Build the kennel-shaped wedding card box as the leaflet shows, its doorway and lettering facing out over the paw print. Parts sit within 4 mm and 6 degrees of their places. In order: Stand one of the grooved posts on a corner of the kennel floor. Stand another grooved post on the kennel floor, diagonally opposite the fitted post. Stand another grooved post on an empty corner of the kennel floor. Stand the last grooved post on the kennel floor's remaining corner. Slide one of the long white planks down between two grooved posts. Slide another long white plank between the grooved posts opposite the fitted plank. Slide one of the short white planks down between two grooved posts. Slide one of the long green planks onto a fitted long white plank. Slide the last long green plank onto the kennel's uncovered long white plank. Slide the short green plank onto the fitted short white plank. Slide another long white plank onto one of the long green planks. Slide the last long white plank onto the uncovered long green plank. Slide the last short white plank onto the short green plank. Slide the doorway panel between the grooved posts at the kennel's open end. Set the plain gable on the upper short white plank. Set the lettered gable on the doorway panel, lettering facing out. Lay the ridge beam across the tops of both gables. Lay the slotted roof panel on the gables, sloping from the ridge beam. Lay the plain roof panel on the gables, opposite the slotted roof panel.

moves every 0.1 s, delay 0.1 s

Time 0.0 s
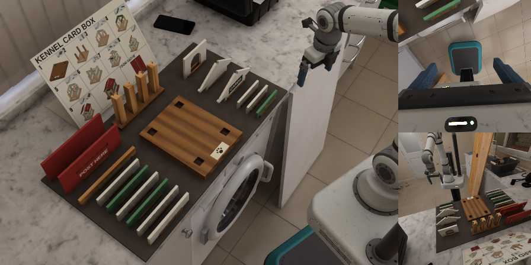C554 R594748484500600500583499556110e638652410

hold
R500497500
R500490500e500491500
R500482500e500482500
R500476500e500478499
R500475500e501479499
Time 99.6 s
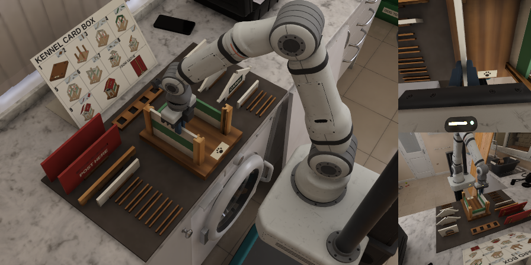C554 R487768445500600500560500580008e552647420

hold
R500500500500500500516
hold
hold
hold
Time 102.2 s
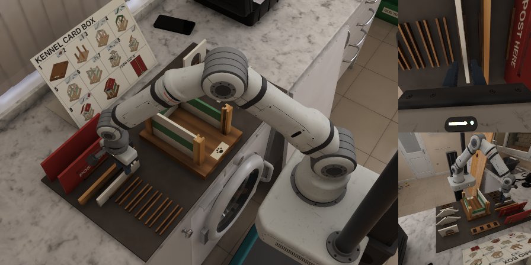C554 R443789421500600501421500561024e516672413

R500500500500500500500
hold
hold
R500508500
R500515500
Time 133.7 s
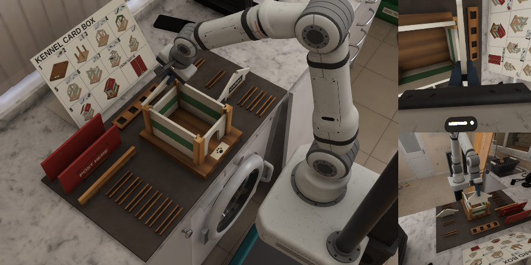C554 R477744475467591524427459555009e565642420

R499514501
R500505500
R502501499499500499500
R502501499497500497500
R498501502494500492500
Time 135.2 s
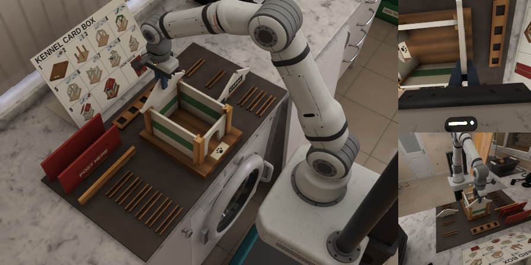C554 R473755479500600500420501560009e544655435

R500500500
R500500500500500500517
hold
hold
hold
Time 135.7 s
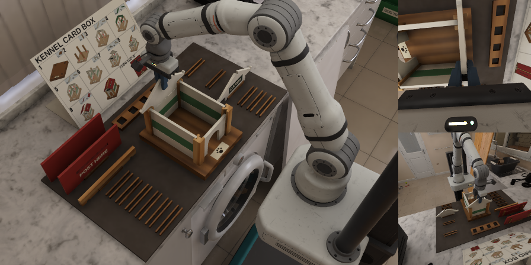C554 R473755479501600499420501560014e543655435

hold
hold
R500497500
R500485500
R502472501
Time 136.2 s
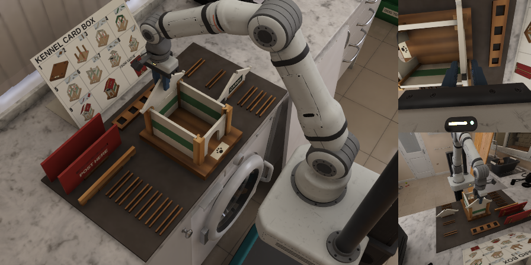C554 R473754479501600499420501560026e544655435

R510466505
R520469511
R532486520
R541506525
R544517527
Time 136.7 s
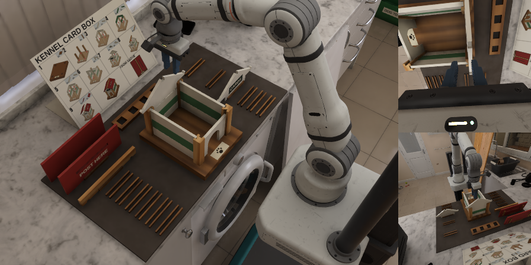C554 R483741486500600499420501560026e552650433

R544520527
R543522527
R543524527
R542525526
R542525525
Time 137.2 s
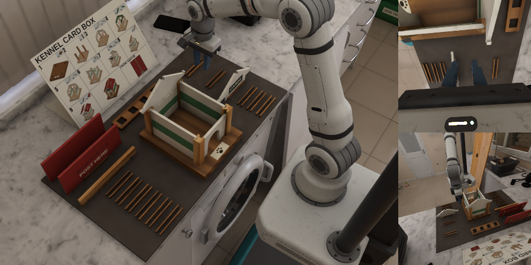C554 R507753501500600499420501560026e560649439

R542526525
R541528525501500500500
R539529524
R536530522
R527526517
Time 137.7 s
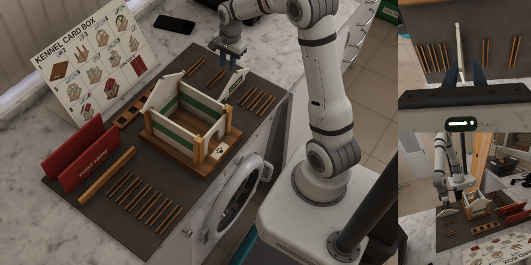C554 R529769514500600499420500560026e565652449

R518521511
R509511504
R503503501
hold
R499500500
hold
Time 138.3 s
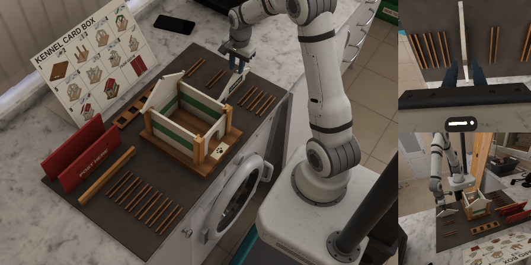C554 R536776518500600500420500560026e566655456

hold
R500512500
R500525500
R500530500
R499525500
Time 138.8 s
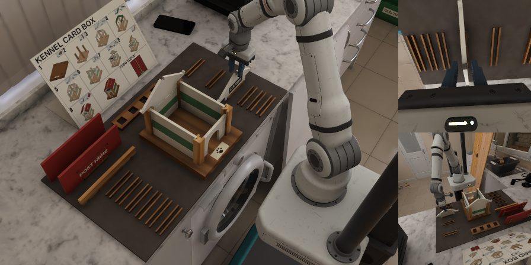C554 R536782518500600500420501560026e565657458

R500515499
hold
hold
hold
hold
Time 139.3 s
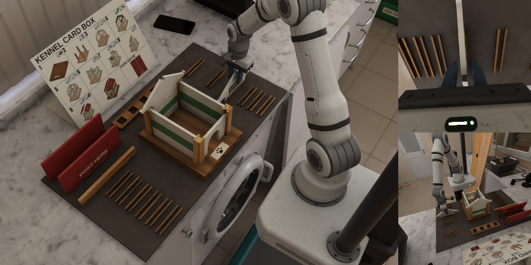C554 R536789518500600500420500560026e563660462

R500500500500500500474
hold
hold
hold
hold
hold
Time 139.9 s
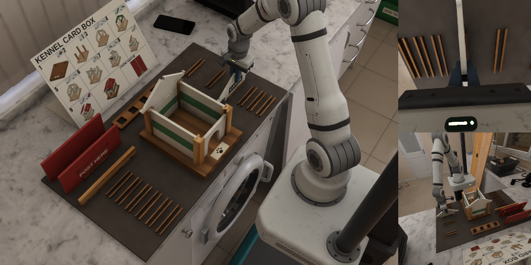C554 R536789518500600500420500560009e563660462

R500497500
R500485500
R500471498
R498458493499500499500
R495451488498500498500
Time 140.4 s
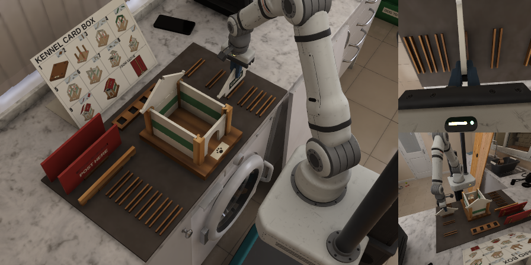C554 R535780517500600500420500560009e565657458

R492450481498500497500
R490453474497500496500
R487458467496500495500
R485463462495500494500
R483469457495500494500
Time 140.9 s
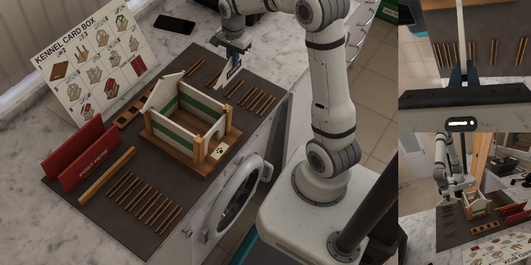C554 R530755504507600495421509560009e568647442

R482474453494500493500
R481479451494500493500
R480483450494500493500
R479488449493500492500
R479492448493500492500
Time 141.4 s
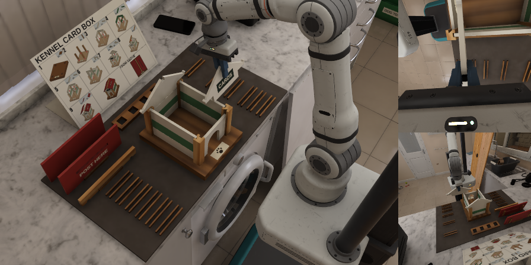C554 R520743478520597486423525559009e568643429

R479497448494500493500
R480501451494500493500
R485507461495500495500
R489511474496500497500
R495508487
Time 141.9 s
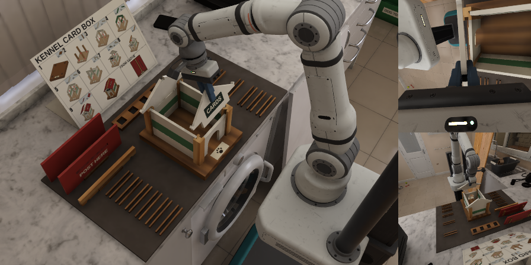C554 R510743454532592477426539555009e562644423

hold
hold
hold
R499509500500500499500
R499517500
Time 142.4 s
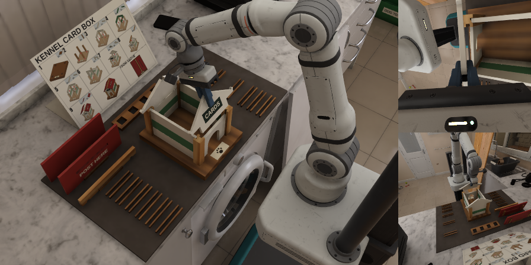C554 R509745452532592476427540555009e560644424

R499514501
R500505501
R500501501501501502500
R500501501502501504500
R502501498505500508500
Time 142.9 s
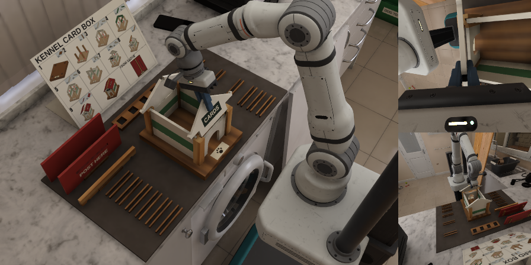C554 R509750452531592476427539556009e558645425

R505500496509500512500
R508500494511500514500
R508502494511500514500
R506505495511500514500
R506508496509500512500
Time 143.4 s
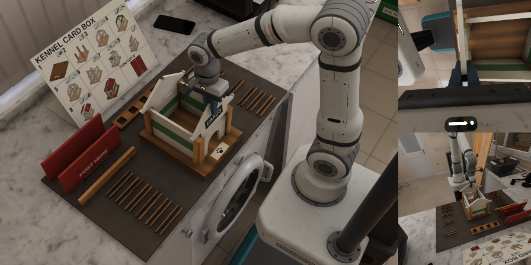C554 R512751450509599493421511560009e572640416

R504509497505500507500
R501509499
R499506500
R500502500
hold
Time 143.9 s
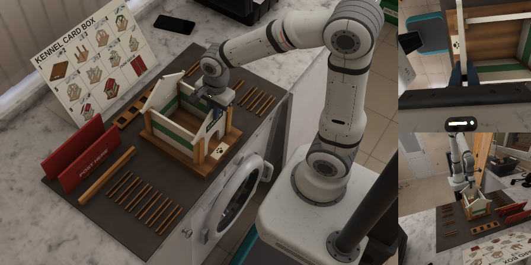C554 R513755449500600500420500560009e577639413

hold
R500500500500500500519
hold
hold
hold
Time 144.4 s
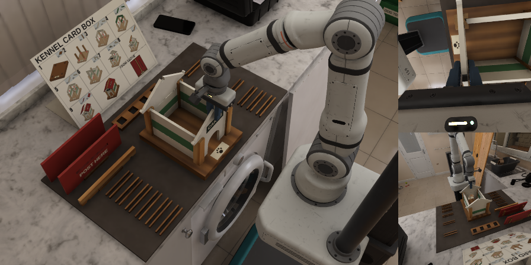C554 R513755449500600500420500560019e577639413

hold
hold
hold
R500491500
R500478500
R494466499
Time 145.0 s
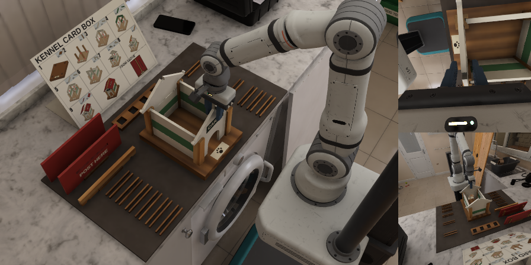C554 R513752449500600499420500560028e578639412

R486460497
R472471495
R458489493
R450505491
R450514491
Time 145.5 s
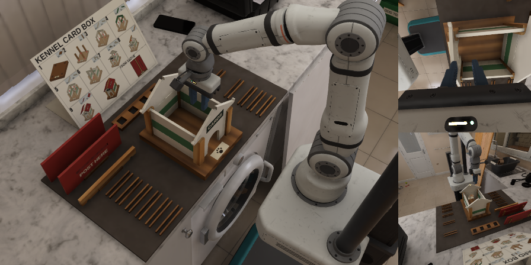C554 R499739446500600500420500560028e578639411

R452519491
R454522491
R454526491
R455528491
R457529492
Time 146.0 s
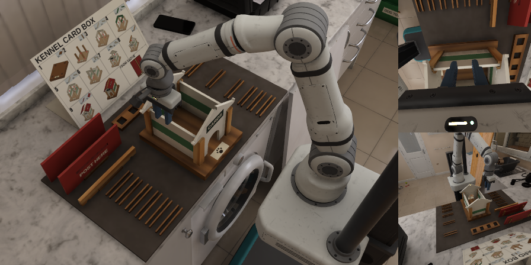C554 R473750441501600500420501560028e554646417

R459530492
R460533493
R461535493
R463537493
R465538493
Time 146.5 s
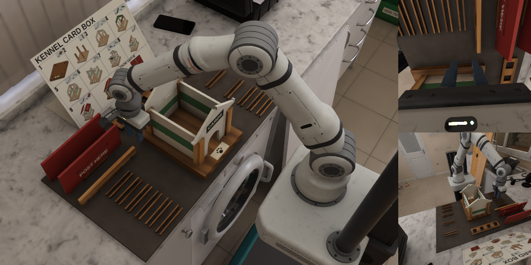C554 R451768437501600500420501560028e531659419

R469541495501500501500
R474543496
R483538497
R491530498
R497517499
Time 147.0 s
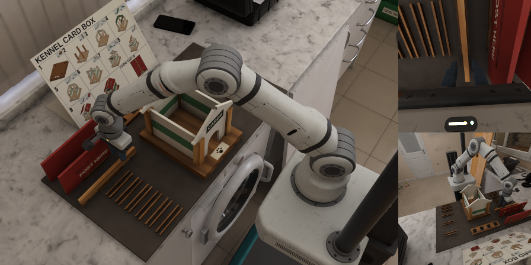C554 R438789434500600500420500560028e514676419

R499506500
hold
hold
R501508500
R500517500
